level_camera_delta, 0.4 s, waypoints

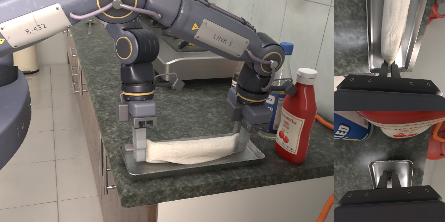R 187 402 716, -4 99 14, 31 15 -94, 12. L -36 402 652, 6 98 -20, 31 -21 -93, 8. Base. Camera 425, 2 42 91, 100 -5 0

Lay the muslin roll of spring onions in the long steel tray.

R500499500500500500512 L500498500500500500516 B500500500
